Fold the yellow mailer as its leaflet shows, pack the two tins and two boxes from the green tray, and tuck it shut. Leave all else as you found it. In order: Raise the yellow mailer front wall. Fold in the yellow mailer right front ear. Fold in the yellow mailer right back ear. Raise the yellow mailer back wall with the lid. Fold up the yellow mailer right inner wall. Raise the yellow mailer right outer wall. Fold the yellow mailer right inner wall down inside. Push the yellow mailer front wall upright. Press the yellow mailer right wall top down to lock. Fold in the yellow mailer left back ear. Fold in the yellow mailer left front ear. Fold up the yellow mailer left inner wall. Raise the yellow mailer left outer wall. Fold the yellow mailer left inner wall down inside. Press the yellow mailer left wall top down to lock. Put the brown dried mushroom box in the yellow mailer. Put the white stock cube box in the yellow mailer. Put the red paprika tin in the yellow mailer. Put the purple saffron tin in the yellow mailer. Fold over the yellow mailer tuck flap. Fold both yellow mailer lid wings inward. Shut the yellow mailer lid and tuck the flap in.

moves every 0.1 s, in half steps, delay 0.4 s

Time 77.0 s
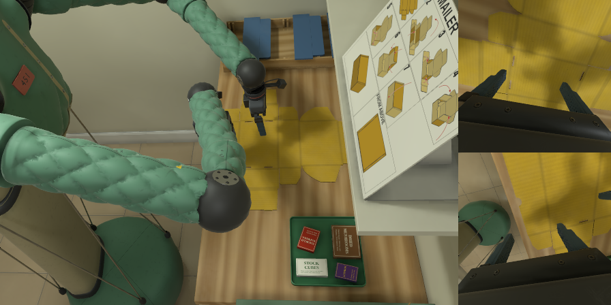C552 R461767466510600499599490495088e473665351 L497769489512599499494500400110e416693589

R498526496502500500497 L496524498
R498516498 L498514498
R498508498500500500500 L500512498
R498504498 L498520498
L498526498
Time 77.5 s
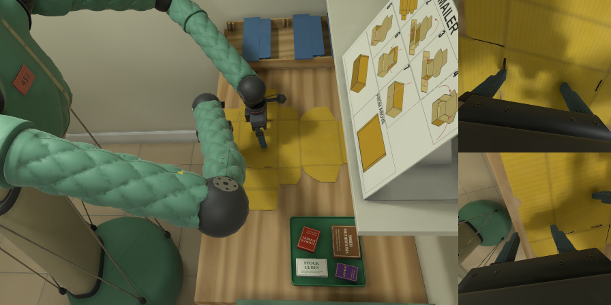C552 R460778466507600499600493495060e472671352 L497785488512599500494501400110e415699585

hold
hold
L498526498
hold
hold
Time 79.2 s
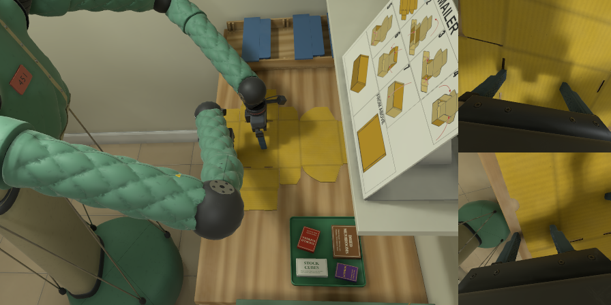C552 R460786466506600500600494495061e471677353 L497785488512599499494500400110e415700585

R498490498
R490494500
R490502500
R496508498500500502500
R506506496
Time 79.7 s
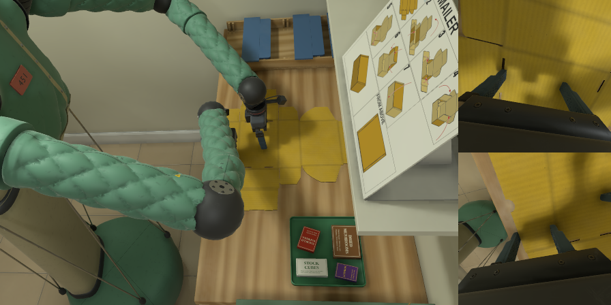C552 R462785465506600499600494495061e471676353 L497785488512599499494500400110e415700585

R512502496500500498500 L498526498
R514494496500500486500
R510484498499500476500
R506474498499500470500e508484516
R506468498499500468500e509482518
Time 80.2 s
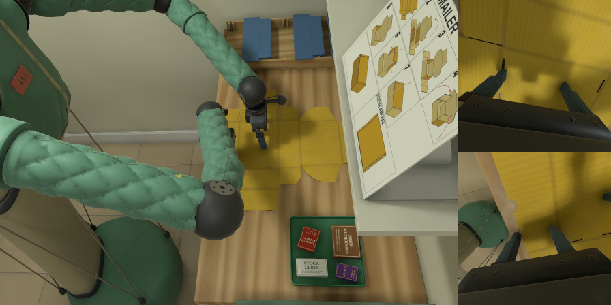C552 R461786466506600500600494495061e470677353 L497785488512599499494500400110e415700585

R508464498499500468500e507486518
R512464498499502468500e507486518
R514466498499502470500
R518466499499500472500
R522472499499500476500
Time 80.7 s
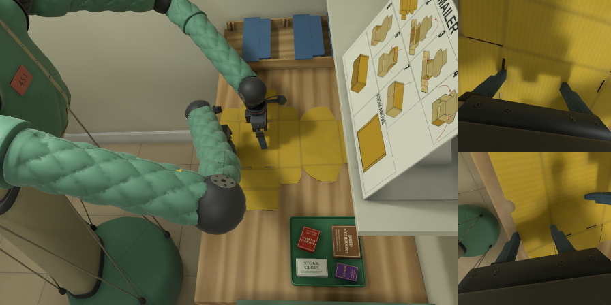C552 R463781465526597499597474495062e472674355 L497785488512599499495500400110e415700585

R526476497499500482500
R530480495500502486500
R532486495500502490484
R534488495
R538488495e504484496
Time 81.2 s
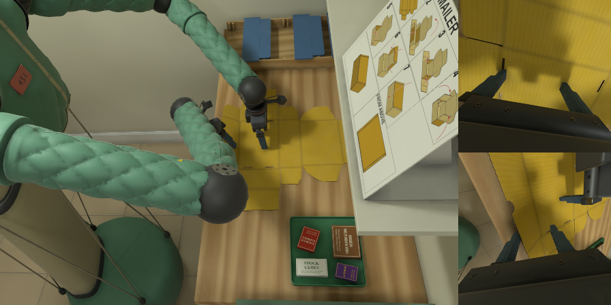C552 R465773465548588498587452495061e473671359 L498785488513599499495500400110e415700584

R544490495e504482496
R550494495e502488494
R550504495e502492496
R544512495
R538518495
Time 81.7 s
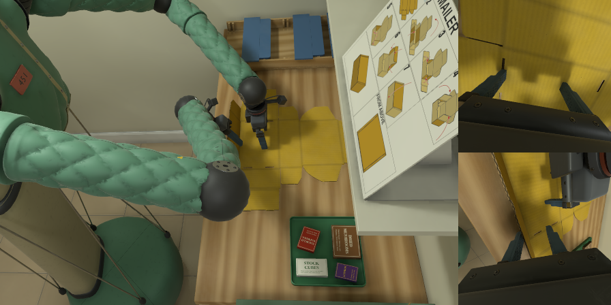C552 R474770465554584497584446495046e474667358 L498785488513599499495500400110e415700584

R532520495
R524518495
R516516496
R510510496
hold
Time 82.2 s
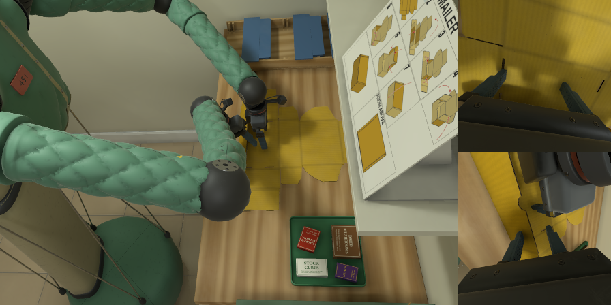C552 R485772464554584497584446495045e474665357 L498785488513599499495500400110e415700585

hold
R504504496
R494494498
R482482499
R466476497e502492502
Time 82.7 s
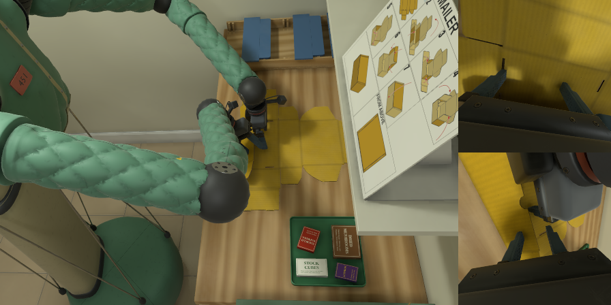C552 R488774464554584497584446495045e474667357 L498785488513599499495500400110e415700584

R454476493500500500500e502492500
R447488481500500506500e498500486
R447502466500500510500e493506470
R457512449500500512500e491502454
R466516443500500514500
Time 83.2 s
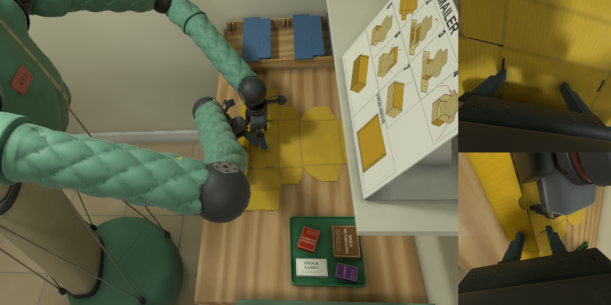C552 R485771464554584497584446495045e474665356 L498785488512599499495500400110e415700585

R479512463
hold
hold
hold
R500498498
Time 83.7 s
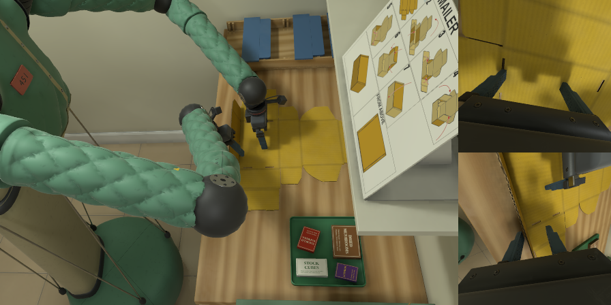C552 R473772454546589498588454495045e472665347 L498785488513599499495500400110e415700585

hold
hold
hold
R501514456506510510500
R504528420511520520500e471506407
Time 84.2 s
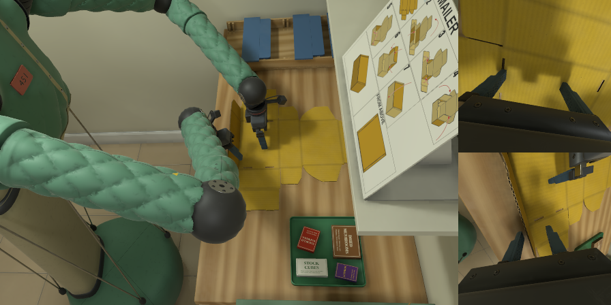C552 R472773453545589498589455495045e472666346 L498785488513599499495500400110e415700585

R510520430515524520500
R519504463516526516500
R522498483516528514500
R520496489516528514500
R520498493514528514500
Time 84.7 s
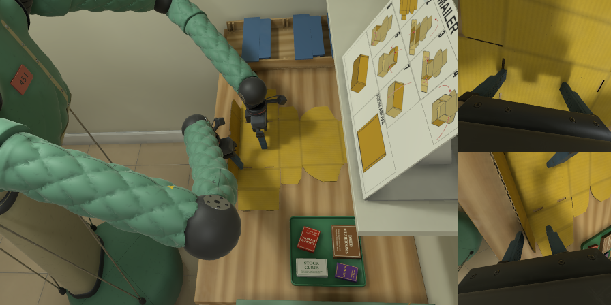C552 R472776444538592498591462487045e469667335 L498785488513599499495500400110e415700584

R524498493514528516500e487508478
R520496495514528516500e489506482
R520496497514530516500e490510486
R518498501512530514500
R516498506512528514500
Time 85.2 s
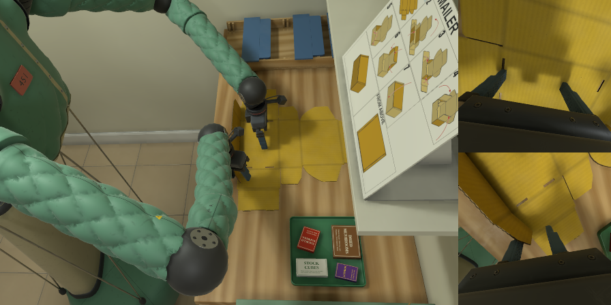C552 R478777439525597504588478458045e463669323 L498785488513599499495500400110e415700585

R514498508512530514500
R512498510512530512500
R508500514510530512500
R506498516510530512500
R505500518510530514500e498518508
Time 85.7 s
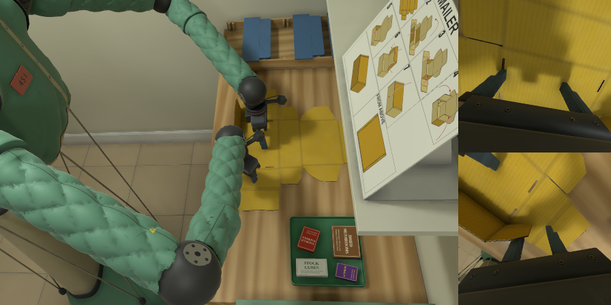C552 R483776439513599511575497434045e460672318 L498785488513599499495500400110e415700585

R503500518510532514500
R499498522510532514500
R495500524510532512500
R491502526508532510500
R487502528508532510500
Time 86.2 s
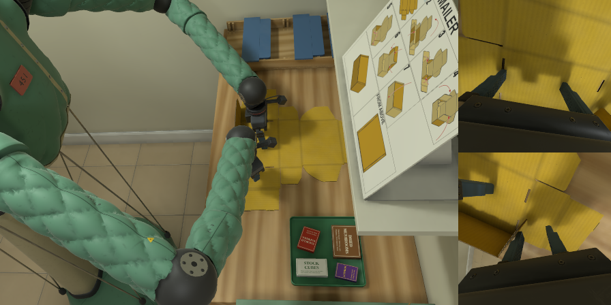C552 R485777442505598518552513416045e458677318 L498785488513599499495500400110e415700585

R483504529510532510500e494526510
R479504527510530508500
R475506525508530508500
R475506523506528508500
R484502514504518506500
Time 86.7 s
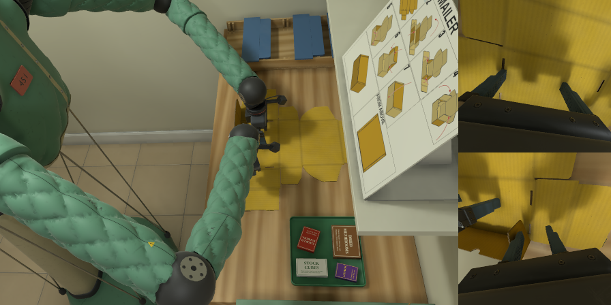C552 R484777449501597526522525406045e456684319 L498785488512599499495500400110e415700585

hold
hold
R500498496
R506496484496500500500
R513494468492500500500
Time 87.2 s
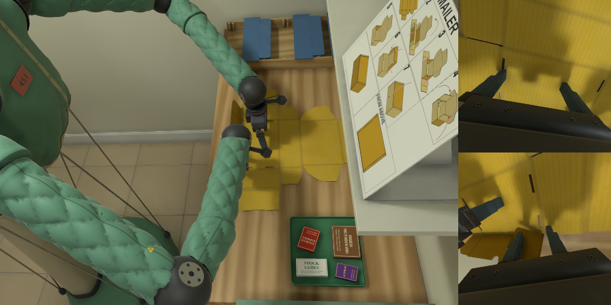C552 R479779456501595532496532405045e453690320 L498785488513599499495500400110e415700585

R516492444486500500500e504474484
R520490427482500501500e503466478
R536490439484498500500e508470490
R557490456486498500500e514476506
R571492470488500500500e521480519
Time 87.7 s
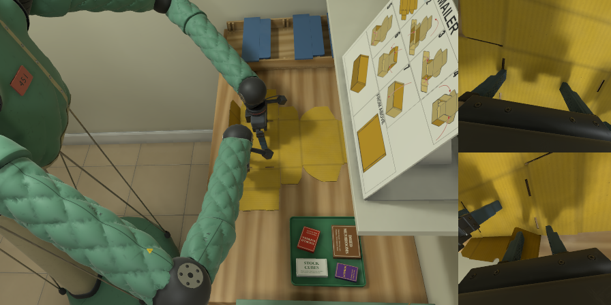C552 R480778452501595530495530405045e453689318 L498785488513599499495500400110e415700585

R576496484490500500500e523486529
R576504496492500500500e523496541
R572512504492500500500e523504549
R562512506e521506549
R550510507496500498500
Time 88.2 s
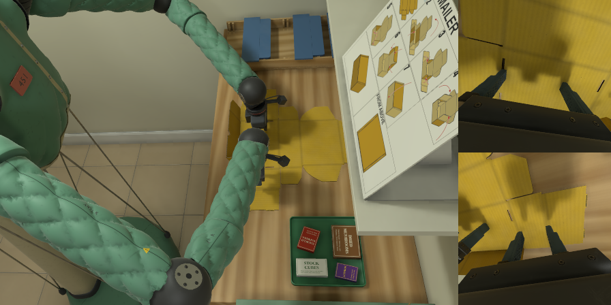C552 R493776438500599516496516401045e455681316 L498785488513599499495500400110e415700585

R536508505496500498500
R520506503
R508500500
R502498500
hold
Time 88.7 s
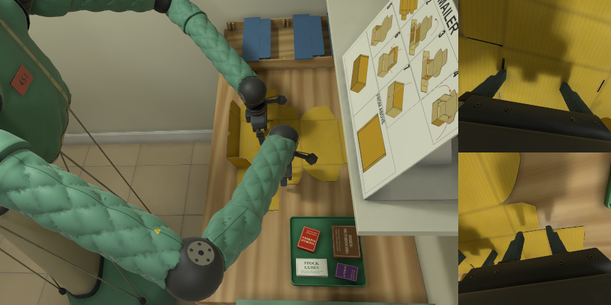C552 R512779438500599510496510401045e460680326 L498785488512599499495500400110e415700585

hold
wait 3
R498518500
R500534500498500500500
R500530500
R500514500
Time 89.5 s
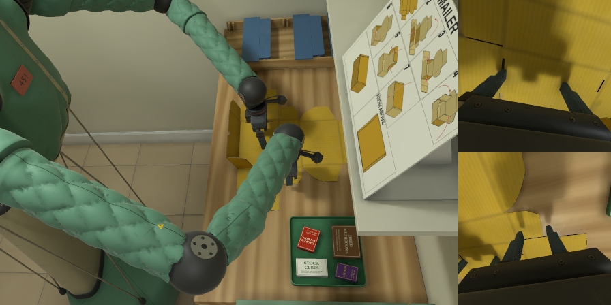C552 R515780439500600509496509401045e461680328 L498785488513599499495500400110e415700585

R498506504
R498506510
R498504514
R498502516504500500500
R498498514508500500500
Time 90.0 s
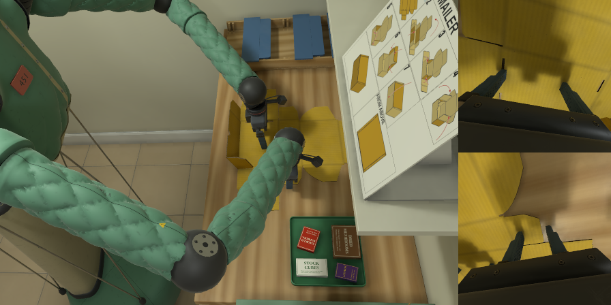C552 R515786439500600508496508400045e461683330 L498785488512599499495500400110e415700585

R498492508510500500500e498502496
R498482506516500500500
R498470508520500499500
R498460512522500497500
R499456518524500497500
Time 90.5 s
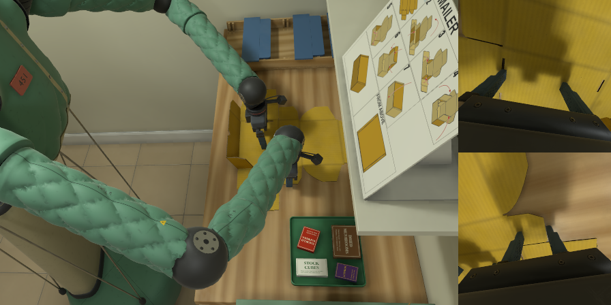C552 R515786441500600509496509400046e461684332 L498785488513599499495500400110e415700585

R499454528526500499500
R499460530524500499500
R498474508518498499500
R497494480508500500500e489500478
R497518462
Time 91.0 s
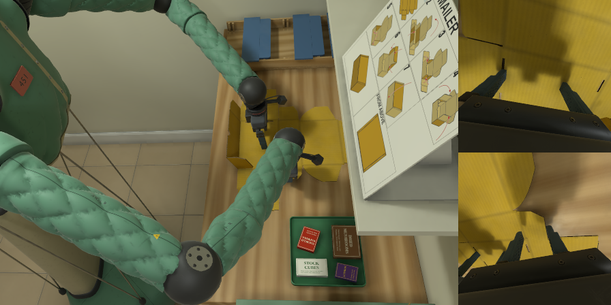C552 R515778443501597524495524403046e458683324 L498785488512599499495500400110e415700585

R495538460
R495548478500500500500
R500544500498500500500
R500524516500500500500
R499502522506500498500
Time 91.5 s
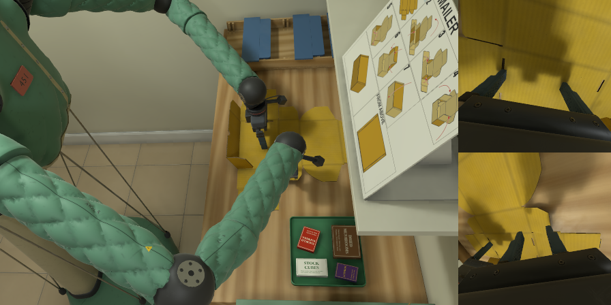C552 R515774441501594535496535406045e455684317 L498785488512599499495500400110e415700585

R501484518510500498500
R500476514514500500500e498502498
R500470512512500500500
R501468520508500500500
R499470534498498506500
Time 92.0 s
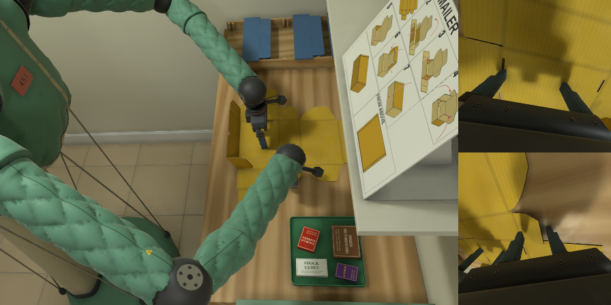C552 R515783441502593536496537407045e453689318 L498785488512599499495500400110e415700585

R499472544488494510500
R501478550486492516500
R501488548487492520500
R501494546489492522500
R503502542491492522500e529504587
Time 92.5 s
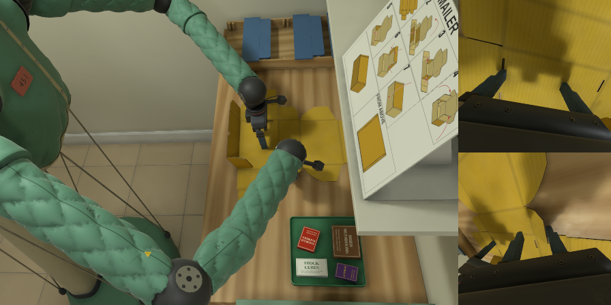C552 R515776447500590543495543410045e454687319 L498785488513599500495500400110e415700585

R505510540495492520500e520512583
R505518538499494520500e512522580
R505526530501494522500e506530578
R505528524503494520500e502530574
R500520514502496512500
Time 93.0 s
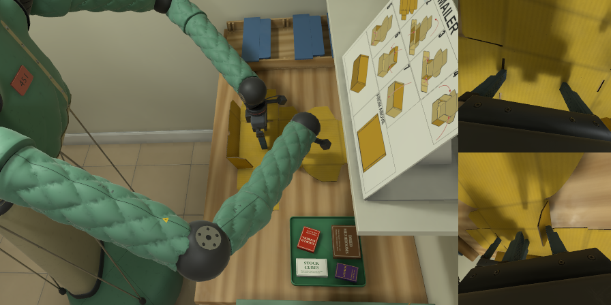C552 R516774459480593531496531405045e463686338 L498785488512599499495500400110e415700585

hold
hold
R500496496498498500500
R502486484494496512500
R501474472489494526500
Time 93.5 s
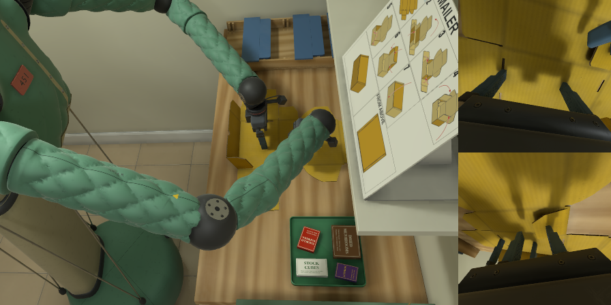C552 R517780467462587530495531405045e465691355 L498785488512599499495500400110e415700585

R501476466485492532500
R501484466483492533500
R501494464483494531500
R501498464481494531497
R497506470483496527500
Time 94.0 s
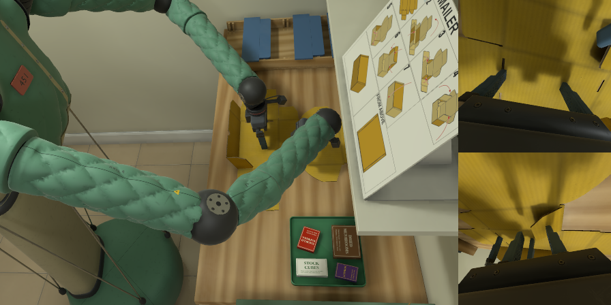C552 R518777464453585525495526404045e466690358 L498785488513599499495500400110e415700585

R495512476485498522495
R493514476487498518500
R493512480488498516500
R496506486492500510500
hold
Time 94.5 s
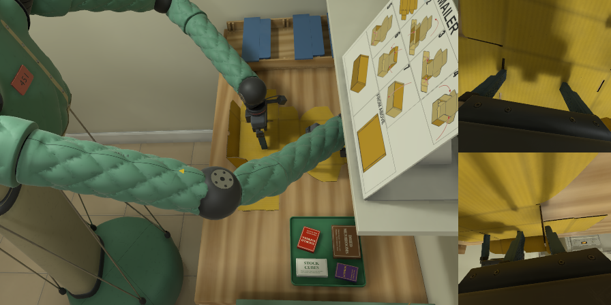C552 R519776455429570509495509400042e467691373 L498785488513599499495500400110e415700585

hold
R498498498500498500460
hold
hold
hold
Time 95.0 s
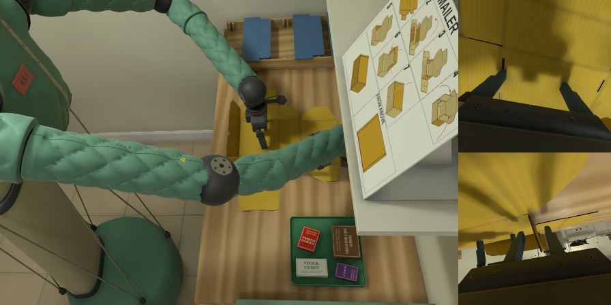C552 R518779451421561504495500400040e466693382 L498785488513599499495500400110e415700585

hold
hold
hold
hold
hold
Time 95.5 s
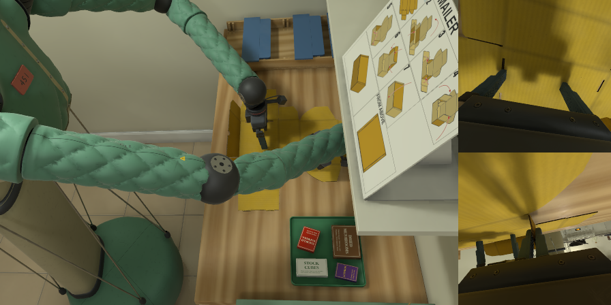C552 R518779451421561503496500400002e466693383 L498785488513599499495500400110e415700585

hold
R496498496
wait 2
R494496496500500490500
R490492496497500480500e509482464
R488490496497500472500
R486488496499500468500
R484488496499500466500
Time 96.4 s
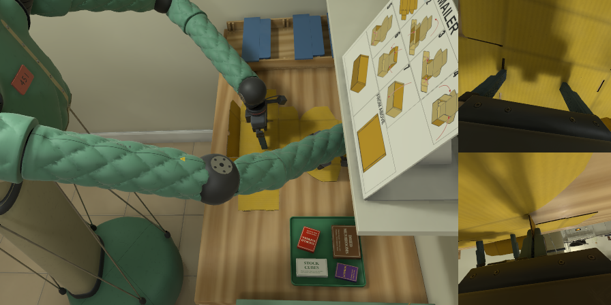C552 R518779451421561503496500400002e466693382 L498785488513599499495500400110e415700585

R484488496497500466500
R482490499497500466500
R482490499499500466500e503474460
R480490499499500466500
R480492499497500466500
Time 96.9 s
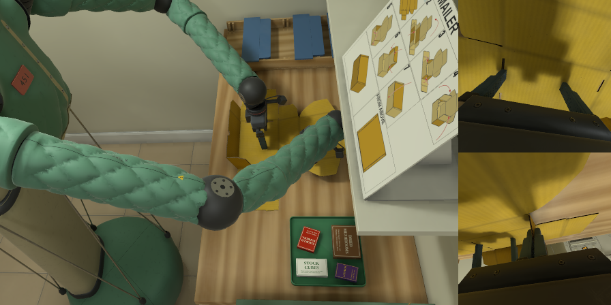C552 R516777451442581503495500400002e468686362 L498785488512599499494500400110e415700585

R480492499497498466500
R480494499499498466500
R478496499499500466500
R478498499497500468500
R478498499497498468500e502490494
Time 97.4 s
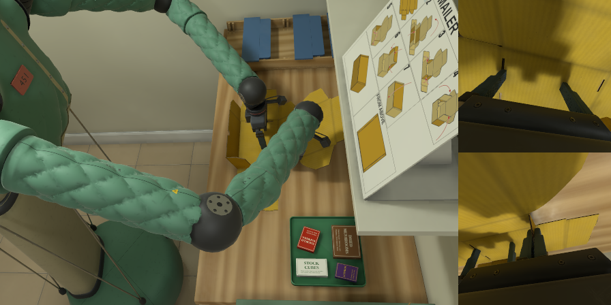C552 R512775451474596501495500400002e469678347 L497785488512599499494500400110e415700585

R478500501499498468500e502492496
R478502501499500468500
R478504501497500468500
R478506499497500470500
R478508499499498470500
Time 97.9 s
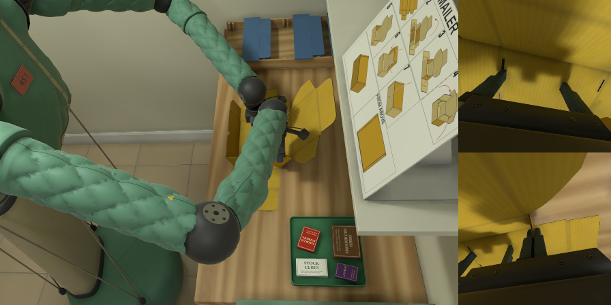C552 R508774452510600500495500400002e468673339 L497785488512599499494500400110e415700585

R480508499499498468500e496520510
R480510499497500468500e498520516
R484510500497500476500
R486508500500500484500
hold
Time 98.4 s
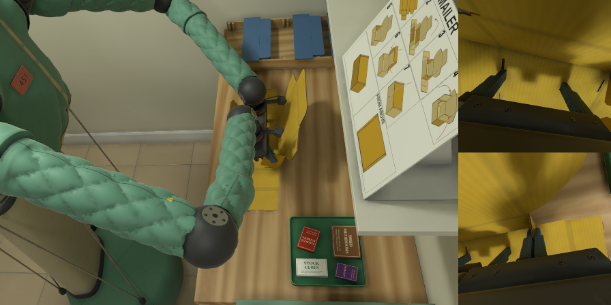C552 R504774452543590498496500400002e467675338 L497785488512599499493500400110e415700585

hold
hold
R494506498
hold
hold
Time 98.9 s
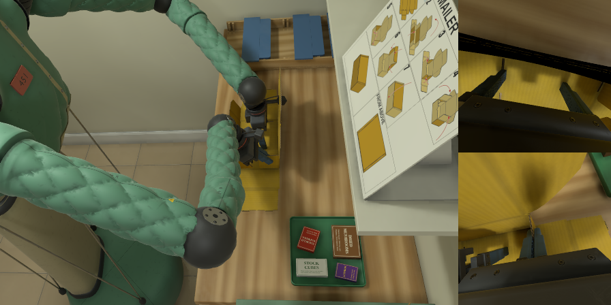C552 R501775452563578497495500400002e466679340 L497785488512599499493500400110e415700585

hold
L494506506498496500495
L492484512494494502485
L489462524488486506500
L487446532484478508484
R494506498500500502500 L485456538486472510500
L487470536488468510494e481490523
L489480534488466510500e481492519
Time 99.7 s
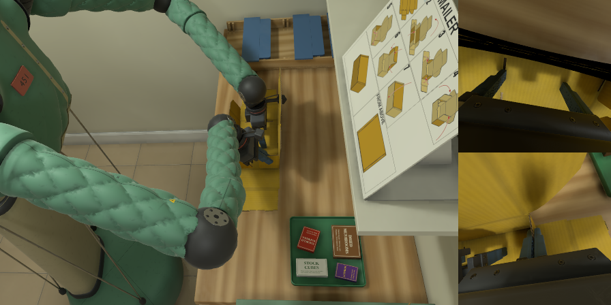C552 R501775452562578497496500400002e466679339 L497785489511599498495498400104e414700586

L491480534488466510493
L489480534488468510500
L489480534488468510494
L489480534488468512500
L491478534488468512494
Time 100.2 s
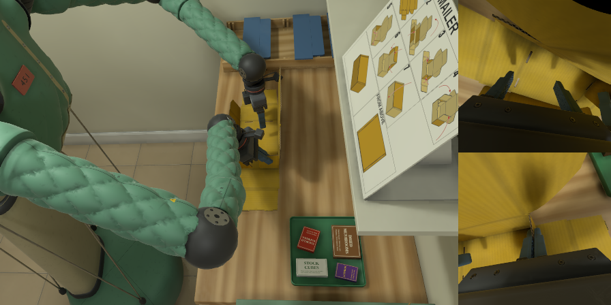C552 R501775452562578497495500400002e466679339 L494775499504599487522487403082e406695596

L493478534488468510500
L491480534488468510493
L491480534488468510500
L495480532488468510496
L503486524488468512500e494496506
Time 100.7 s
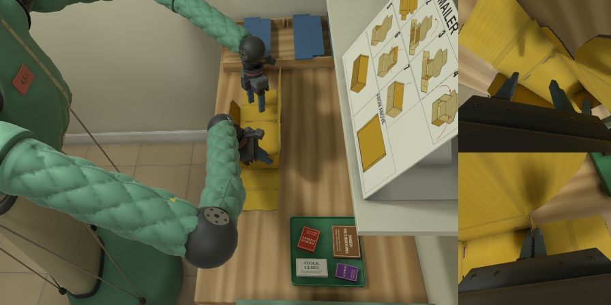C552 R501775452562578497495500400002e466679339 L492770509499597477553480417063e397693603

L514490516488470514496
L524492509486470514500
L526494505486472514495
L526494507486472516500
L528494507486470516496
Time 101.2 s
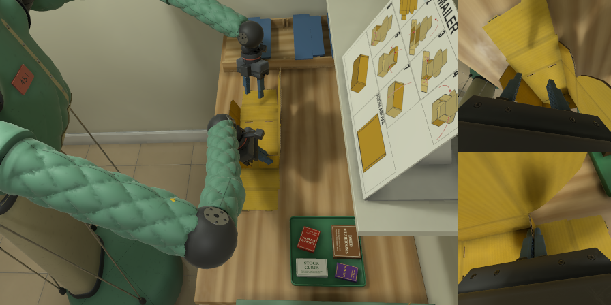C552 R501775452562578497495500400002e466679339 L491765518498594465577479440052e389691609

L528494505486470516500
L528492505486472514497
L530494501484472514500
L532496497482474515500
L534502483476480513500
